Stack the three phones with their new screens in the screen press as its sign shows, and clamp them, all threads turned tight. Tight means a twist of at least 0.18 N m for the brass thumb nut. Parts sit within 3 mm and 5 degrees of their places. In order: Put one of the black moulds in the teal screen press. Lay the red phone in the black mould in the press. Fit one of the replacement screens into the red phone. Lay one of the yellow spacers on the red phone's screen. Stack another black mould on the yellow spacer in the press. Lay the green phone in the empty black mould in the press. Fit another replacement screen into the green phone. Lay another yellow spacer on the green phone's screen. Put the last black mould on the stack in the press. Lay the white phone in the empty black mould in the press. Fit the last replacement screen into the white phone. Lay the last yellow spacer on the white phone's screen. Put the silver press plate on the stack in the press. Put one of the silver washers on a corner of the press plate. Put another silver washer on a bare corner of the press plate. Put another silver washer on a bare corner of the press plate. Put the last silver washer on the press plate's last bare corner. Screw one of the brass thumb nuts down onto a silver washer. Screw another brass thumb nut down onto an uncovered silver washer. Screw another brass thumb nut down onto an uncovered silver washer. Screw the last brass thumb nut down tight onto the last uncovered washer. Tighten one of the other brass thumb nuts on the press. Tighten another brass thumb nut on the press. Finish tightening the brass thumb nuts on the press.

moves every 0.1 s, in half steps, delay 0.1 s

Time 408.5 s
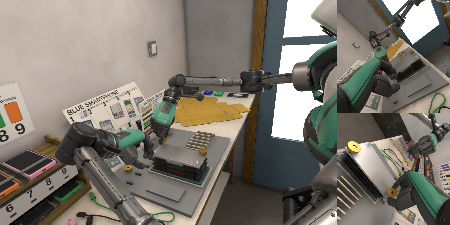C523 R486595414473596508468499405013t516528624i515566625m507545563r490543556l478542551e583560456 L476584365517594531453535419017t515469625i523437625m506437625r490459566l479461559e512574281

R499500498
hold
R502502499
hold
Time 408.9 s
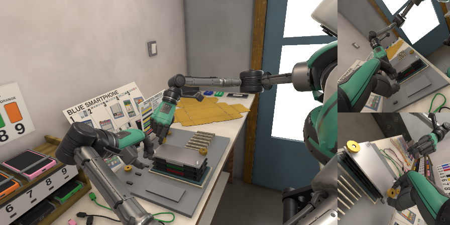C523 R486595414473596508468499405013t516528624i515566625m507545563r490543556l478542551e583560456 L476584365517594531453535419017t515469625i523437625m506437625r490459566l479461559e512574281

hold
R500498500
hold
hold
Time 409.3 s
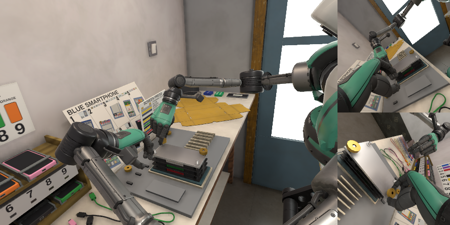C523 R486595414473596508468499405013t516528624i515566625m507545563r490543556l478542551e583561456 L476584365517594531453535419017t515469625i523437625m506437625r490459566l479461559e512574281

R502502499
R502504499
R500508500
R500506500
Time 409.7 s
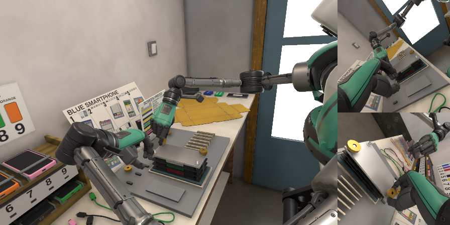C523 R486596414473596508468499405013t516528624i515566625m507545563r490543556l478542551e583561456 L476584365517594531453535419017t515469625i523437625m506437625r490459566l479461559e512574281

R502504499
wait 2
Rt500509498i501491498
Rt500503499i500497499
Rt500499500i500501500
Ri500501500
Rt501498500i501502500
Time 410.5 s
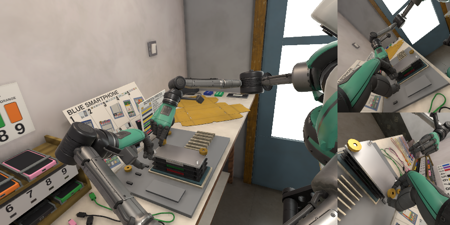C523 R486597414473596508468499405016t515526625i515568625m507545563r490543556l478542551e583561455 L476584365517594531453535419017t515469625i523437625m506437625r490459566l479461559e512574281

R501500502t501498500i501502500
Ri500502500
hold
Rt500499500m500499503r500499502l500499501
R500498500500500496500m500499506r500498504l501497503
R497498499496500490500r500499503l500499504
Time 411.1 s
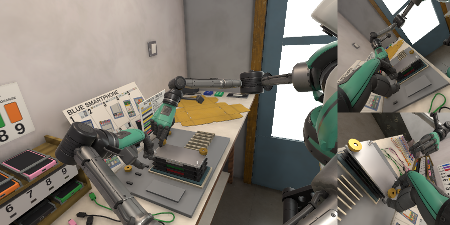C523 R486597414473596508468499405018t515524624i515570625m507545564r490543557l478542551e583561456 L476584365517594531453535419017t515469625i523437625m506437625r490459566l479461559e512574281

R496498500493500481500m500500506r500499506l500499503
R496498500492500475500m500500502l501499506
R496498500492500475500m500500502r500499505
R497498499493500476500m500500502r500500502
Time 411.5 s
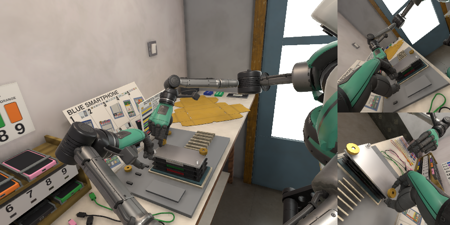C523 R486597414485599504468499405018t515524624i515570625m507544571r490541563l478539556e578560452 L476584365517594531453535419017t515469625i523437625m506437625r490459566l479461559e512574281

R498498501494500483500r500500502
R501498502495500489500m499500502
R512498509499500494500m499500502
R518500515
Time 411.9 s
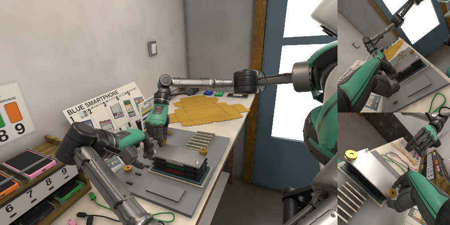C523 R486597414498600499468498405018t515524624i515570625m507543572r490540566l479539559e573558447 L476584365517594531453535419017t515469625i523437625m506437625r490459566l479461559e512574281

R506500522m500500501
R486500523
R474502523i501493499
R469502519i501490499
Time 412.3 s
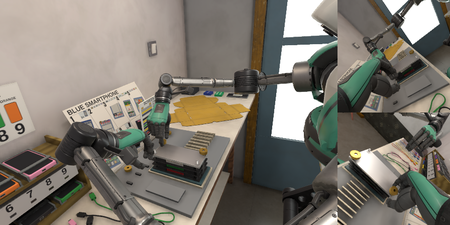C523 R487596417499600499468498405022t515523624i515578626m506543574r490540566l479539559e574558447 L476584365516594531453535419017t515469625i523437625m506437625r490459566l479461559e512574281

R475502501i501488499
R483500480i501489499
R497498464i500493499e497496495
R510498459i500501500
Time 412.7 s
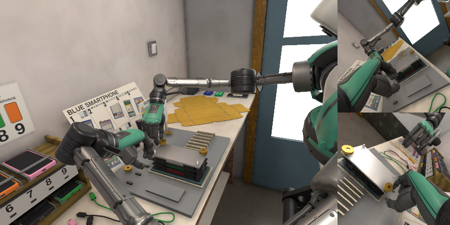C523 R482597417499600499468499405017t515523624i516567625m506543574r490540566l479539559e569556442 L476584365517594531453535419017t515469625i523437625m506437625r490459566l479461559e512574281

R520498464i499504500
R527500474
R530500477t504506499
R532500480t505510499i500501500
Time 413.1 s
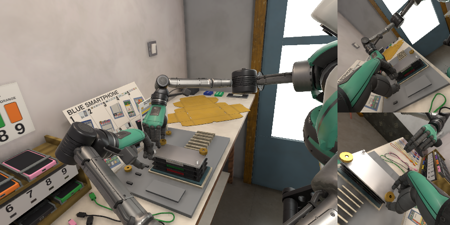C523 R485596411499600500468499405025t511516625i515569625m506543574r490540566l479539559e572557445 L476584365517594531453535419017t515469625i523437625m506437625r490459566l479461559e512574281

R527500498t504512499
R515500521t502510499
R502502538t500502500
R493502542t499498500
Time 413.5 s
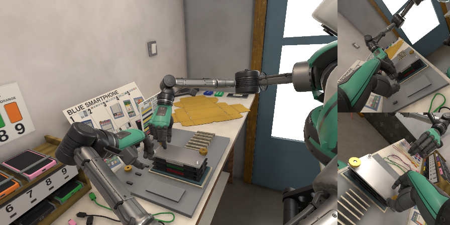C523 R490596411499600500468499405015t517526624i515569625m506543574r490540566l479539559e576559449 L476584365517594531453535419017t515469625i523437625m506437625r490459566l479461559e512574281

R481500535
R475498525
R470500523t499499500
R469500522i499491499
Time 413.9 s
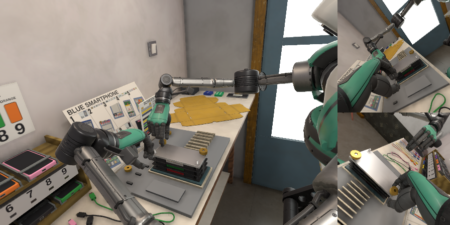C523 R487597417499600499468498405021t516524624i515577626m506543574r490540566l479539559e574558447 L476584365516594531453535419017t515469625i523437625m506437625r490459566l479461559e512574281

R474500504i500489499
R485500479i501490499
R498498462i501497500
R509498457i500501500e508504509
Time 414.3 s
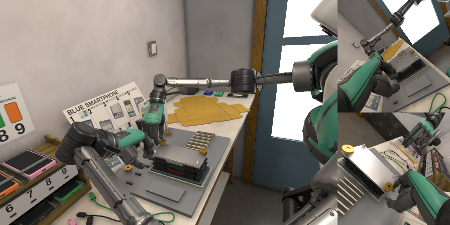C523 R482597418499600499468499405017t515524624i515568625m506543574r490540566l479539559e569556442 L476584365517594531453535419017t515469625i523437625m506437625r490459566l479461559e512574281

R519498465i500503500e517506520
R527498474e523508526
R530500477t504505500
R532500480t505509500
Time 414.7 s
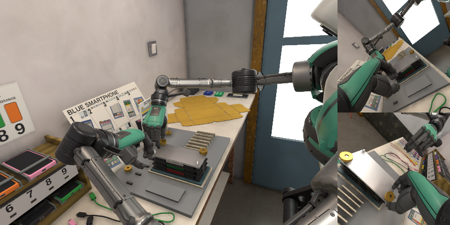C523 R485597411499600500468499405025t511516625i516569625m506543574r490540566l479539559e572557445 L476584365517594531453535419017t515469625i523437625m506437625r490459566l479461559e512574281

R526500496t504512499
R517500520t502510499
R504500537t500502499
R491500543t499498500
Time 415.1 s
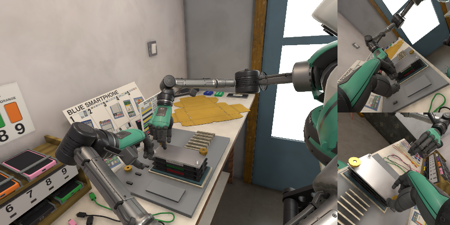C523 R490597410499600500468499405016t516526624i516570625m506543574r490540566l479539559e576559449 L476584365517594531453535419017t515469625i523437625m506437625r490459566l479461559e512574281

R481500535
R477500524
R482500516i499495500
R491500512i499491499
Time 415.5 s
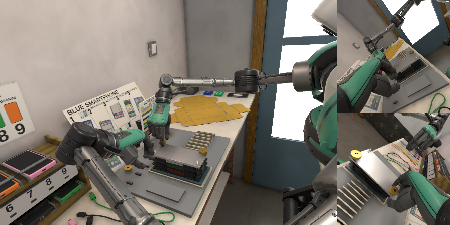C523 R487597417499600499468498405021t515524624i516577626m506543574r490540566l479539559e574558448 L476584365516594531453535419017t515469625i523437625m506437625r490459566l479461559e512574281

Ri500489499
Ri501488499
Ri502486498
Ri502485498
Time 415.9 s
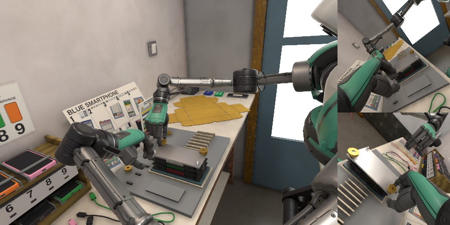C523 R485597418499600499468498405022t515524624i514578626m506543574r490540566l479539559e573557447 L476584365517594531453535419017t515469625i523437625m506437625r490459566l479461559e512574281

Ri502484498
R502502508i502483497
R492502514i502482497
R482500516i503481497
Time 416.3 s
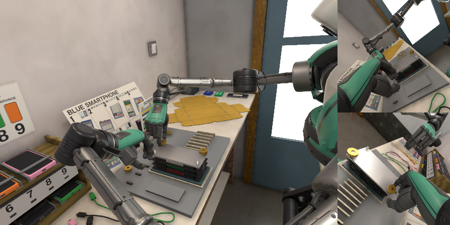C523 R485597417499600499468498405021t515524624i514576626m506543574r490540566l479539559e573557447 L476584365517594531453535419017t515469625i523437625m506437625r490459566l479461559e512574281

R480500503i503481497
R486500481i503484497
R499498463
R510496459i501498499
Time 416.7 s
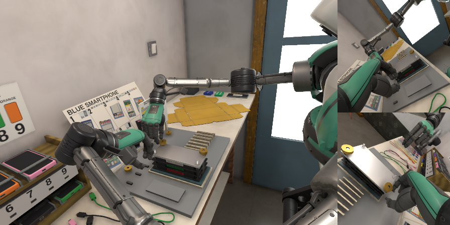C523 R481597417499600499468499405013t515524624i516560624m506543574r490540566l479539559e569556442 L476584365517594531453535419017t515469625i523437625m506437625r490459566l479461559e512574281

R522498463i500503500
R528498473i499505501e523508526
R532500476i498510502e525508529
R531498478t505509500i498510502
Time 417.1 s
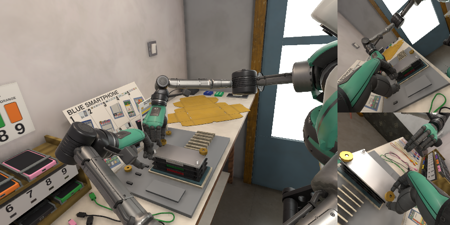C523 R485597411499600500468499405020t511517625i517560623m506543574r490540566l479539559e572557445 L476584365517594531453535419017t515469625i523437625m506437625r490459566l479461559e512574281

R526500496t504511499
R516498518t502510499
R504500537t500503499
R493502542t499498500
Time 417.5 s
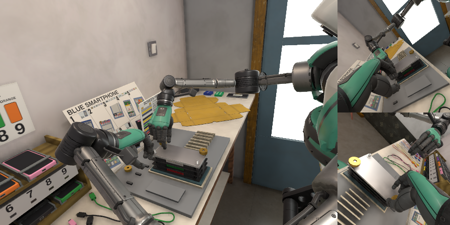C523 R490597411499600500468499405016t516526624i515569625m506543574r490540566l479539559e576559450 L476584365517594531453535419017t515469625i523437625m506437625r490459566l479461559e512574281

R481500535
R475500525
R470500523
R470502520i500491499
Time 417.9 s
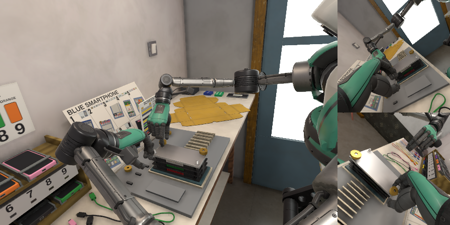C523 R487597417499600499468498405021t515524624i515577626m506543574r490540566l479539559e574558448 L476584365516594531453535419017t515469625i523437625m506437625r490459566l479461559e512574281

R475500501i501489499
R483498480i501490499
R498496462i501495499
R509498457i500501500
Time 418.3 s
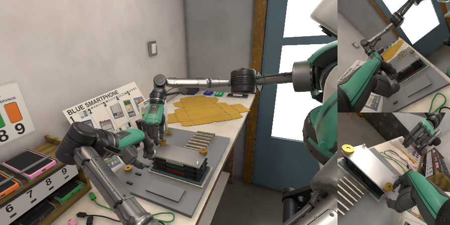C523 R482597417499600499468499405017t515524624i515568625m506543574r490540566l479539559e569556442 L476584365517594531453535419017t515469625i523437625m506437625r490459566l479461559e512574281

R520500464i500503500
R527500474e522508524
R530500477t504506500e526506527
R531500478t505510500
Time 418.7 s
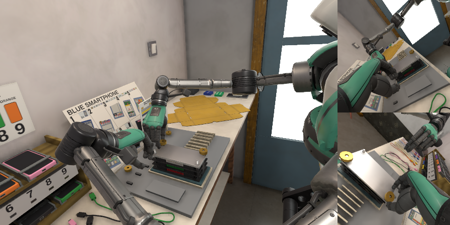C523 R485597411499600500468499405025t511516625i516569625m506543574r490540566l479539559e572557445 L476584365517594531453535419017t515469625i523437625m506437625r490459566l479461559e512574281

R526500496t504512499
R517500520t502511499
R505500539t500503499
R493502542t499498500
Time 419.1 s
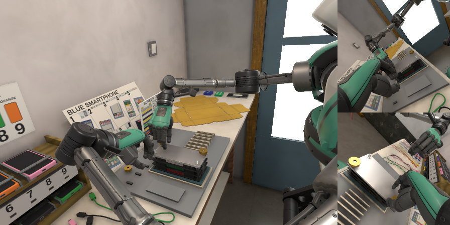C523 R490597410499600500468499405015t516526624i516569625m506543574r490540566l479539559e576559449 L476584365517594531453535419017t515469625i523437625m506437625r490459566l479461559e512574281

R481500535
R475500525
R470500523t499498500i499496500
R469500522i499492499
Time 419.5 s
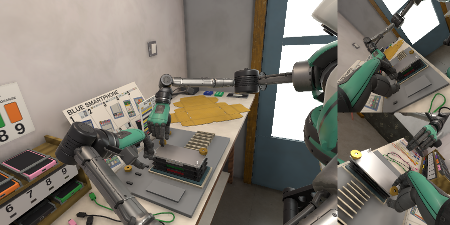C523 R487597417499600499468498405021t516525624i515577626m506543574r490540566l479539559e574558447 L476584365516594531453535419017t515469625i523437625m506437625r490459566l479461559e512574281

R474500504i500489499
R483500480i501490499
R497498460i500496500
R509498457i500501500
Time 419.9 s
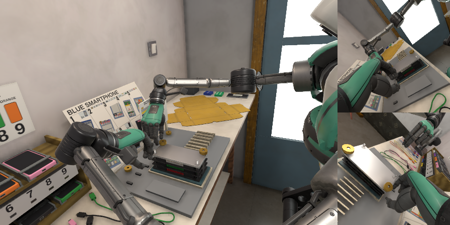C523 R482597418499600499468499405017t515523624i515568625m506543574r490540566l479539559e569556442 L476584365517594531453535419017t515469625i523437625m506437625r490459566l479461559e512574281

R520498464i500503500
R527498474e521508527
R530500477t505506500e524506528
R532500480t506510500
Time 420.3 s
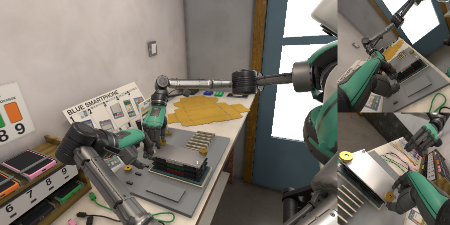C523 R484597411499600500468499405026t511515624i515569625m506543574r490540566l479539559e572557445 L476584365517594531453535419017t515469625i523437625m506437625r490459566l479461559e512574281

R527498498t505513499
R517500520t502511499
R504500537t500503500
R493502542t499498500
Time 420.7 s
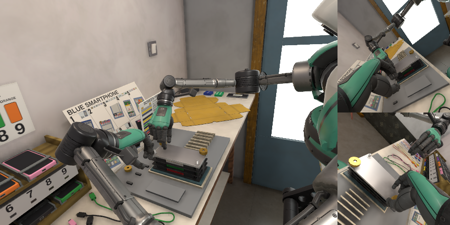C523 R490597411499600500468499405015t517526624i515570625m506543574r490540566l479539559e576558450 L476584365517594531453535419017t515469625i523437625m506437625r490459566l479461559e512574281

R481500535t498496500
R477500524
R482500516
Ri500491499
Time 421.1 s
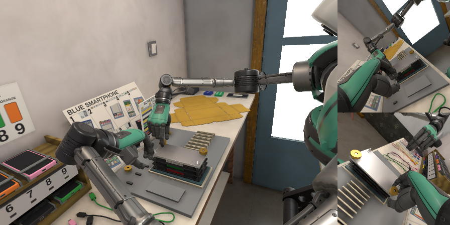C523 R487597417499600499468498405021t515524624i515577626m506543574r490540566l479539559e574558448 L476584365516594531453535419017t515469625i523437625m506437625r490459566l479461559e512574281

Ri500489499
Ri500488499
Ri501486499
R501500506i502485498
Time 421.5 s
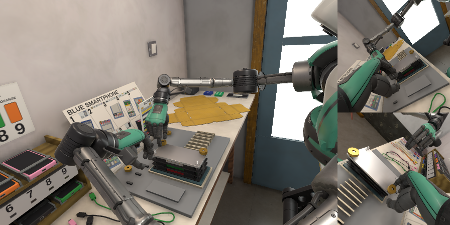C523 R486597418499600499468498405022t515523624i514578626m506543574r490540566l479539559e573557447 L476584365517594531453535419017t515469625i523437625m506437625r490459566l479461559e512574281

R500500507i502484498
R489500513i502483497
R482500516i502482497
R480500503i503482497
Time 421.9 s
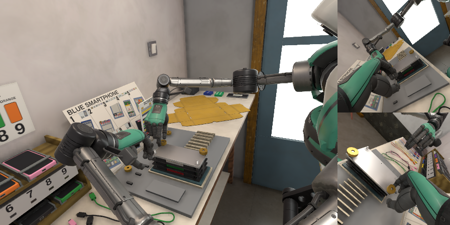C523 R484597418499600499468499405021t515523624i514575626m506543574r490540566l479539559e572557446 L476584365517594531453535419017t515469625i523437625m506437625r490459566l479461559e512574281

R486500481i503485497
R499498463
R510496459i500497499
R520498464i500502500
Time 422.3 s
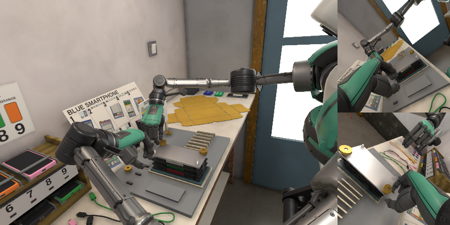C523 R481597415499600499468499405013t515523624i517559623m506543574r490540566l479539559e569556442 L476584365517594531453535419017t515469625i523437625m506437625r490459566l479461559e512574281

R527498474i499507502
R532500476t504505500i499510502e525508529
R534500479t507508500i498509502
R527498495t508512500i499506501
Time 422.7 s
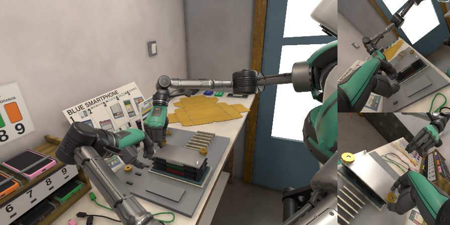C523 R486597411499600500468499405024t509515624i516564625m506543574r490540566l479539559e573558446 L476584366517594531453535419017t515469625i523437625m506437625r490459566l479461559e512574281

R518498517t505512499
R504500537t501504500
R493502542t499499500
R481500535t498497500
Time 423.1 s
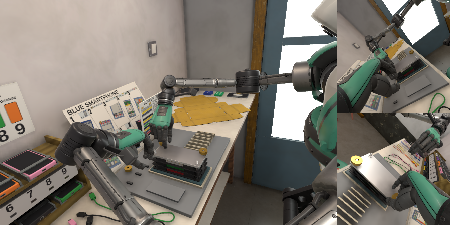C523 R490597413499600499468499405014t517527624i515570625m506543574r490540566l479539559e576559450 L476584365516594531453535419017t515469625i523437625m506437625r490459566l479461559e512574281

R477500524t498497500
R480498517
Ri499492499
Ri499489498
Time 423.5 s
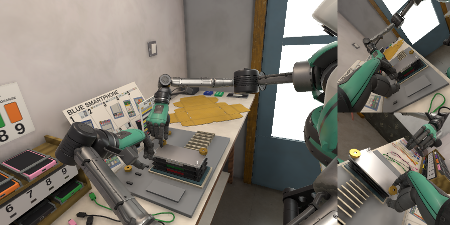C523 R486597417499600499469499405022t515524624i516578626m506543574r490540566l479539559e573557447 L476584364516594531453535419017t515469625i523437625m506437625r490459566l479461559e512574281

Ri500488498
R500500507i501486498
R489500513i501485498
R479500515i501484498
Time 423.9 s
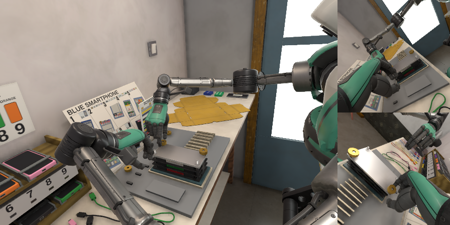C523 R486597417499600499468499405022t515523624i514577626m506543574r490540566l479539559e573557447 L476584365517594531453535419017t515469625i523437625m506437625r490459566l479461559e512574281

R478500502i502483497
R484500482i502486497
R497498464
R510498459i500498500
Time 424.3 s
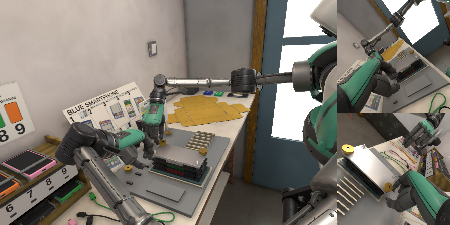C523 R482597417499600499468499405014t515523624i516562624m506543574r490540566l479539559e569556442 L476584365517594531453535419017t515469625i523437625m506437625r490459566l479461559e512574281

R520498464i500503501
R527500474i499508502e523508526
R532500476t505504500i499509502e524508528
R534500479t509508500e526508527
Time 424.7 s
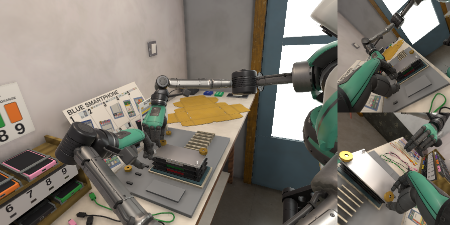C523 R484597411498600500468499405021t507517624i516563624m506543574r490540566l479539559e572557445 L476584365517594531453535419017t515469625i523437625m506437625r490459566l479461559e512574281

R527498495t510512499
R518498517t507513499
R504500537t502505499
R491502543t498499500
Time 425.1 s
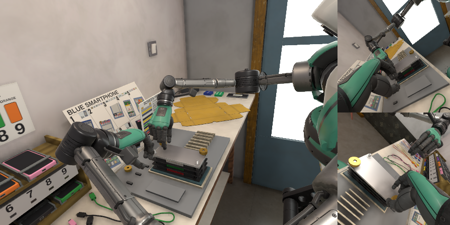C523 R490597410499600500468499405016t518525624i515570626m506543574r490540566l479539559e576558450 L476584365517594531453535419017t515469625i523437625m506437625r490459566l479461559e512574281

R481500535t497497501
R477498524t497497501
R481498519
Rt499499500i498493499
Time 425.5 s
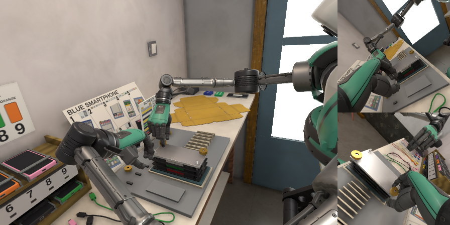C523 R487597417499600499469498405020t516524625i516576626m506543574r490540566l479539559e574558448 L476584365516594531453535419017t515469625i523437625m506437625r490459566l479461559e512574281

Ri500490498
R500502507i500488498
R498502508i500486498
R487502513i500485498
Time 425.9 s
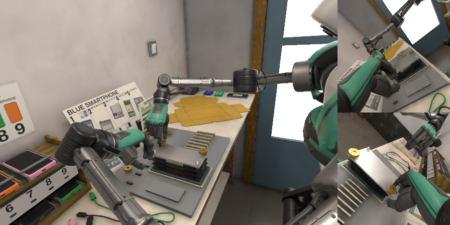C523 R486597417499600499469498405022t515524625i515578626m506543574r490540566l479539559e573557447 L476584365517594531453535419017t515469625i523437625m506437625r490459566l479461559e512574281

R477500516i501484498
R476500503i502483497
R484500482i502485497
R499498463
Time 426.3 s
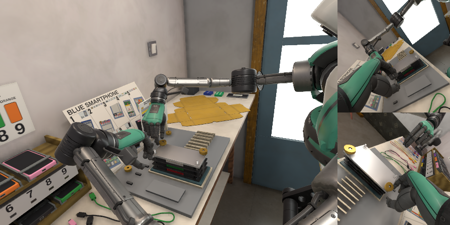C523 R482597419499600499468499405017t515523625i515567625m506543574r490540566l479539559e570556443 L476584365517594531453535419017t515469625i523437625m506437625r490459566l479461559e512574281

R510498459i500498500
R520498464i499505502
R527500474i499508502
R530500477t505505499i499508501e526508527
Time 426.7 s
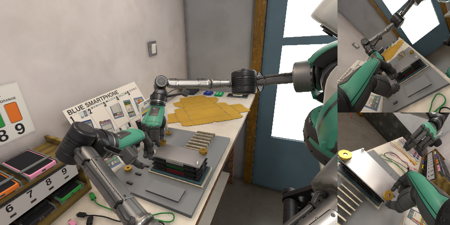C523 R483597412499600500468499405018t511519625i516561624m506543574r490540566l479539559e571557444 L476584365517594531453535419017t515469625i523437625m506437625r490459566l479461559e512574281

R534498479t509509499e526506527
R530496496t510512499i500503500e522504524
R518498517t506513499
R504502537t501504500
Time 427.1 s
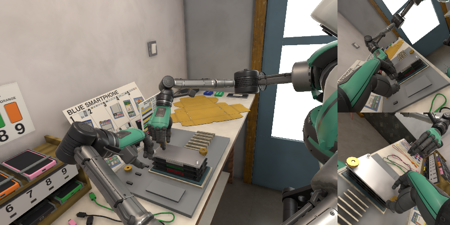C523 R489597409499600500468499405019t516522624i515569625m506543574r490540566l479539559e575558449 L476584365517594531453535419017t515469625i523437625m506437625r490459566l479461559e512574281

R491502543t498499500
R480500536t497496500
R477498524
R482498516i499496500
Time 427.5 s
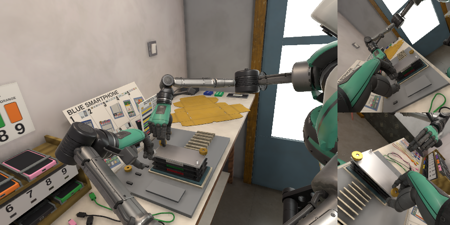C523 R488597416499600499468498405018t516525624i516574626m506543574r490540566l479539559e575558449 L476584365516594531453535419017t515469625i523437625m506437625r490459566l479461559e512574281

R489500513i499492499
Ri500490499
Ri500488499
Ri500486498
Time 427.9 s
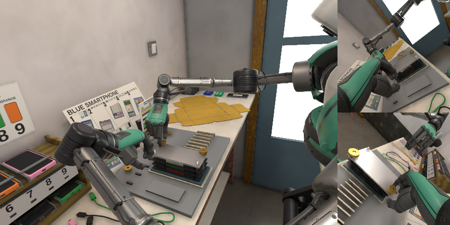C523 R486597417499600499469498405022t515523624i515578626m506543574r490540566l479539559e573557447 L476584365517594531453535419017t515469625i523437625m506437625r490459566l479461559e512574281

Ri500484498
R500502507i501483498
R498502508i501482497
R489502516i501482497
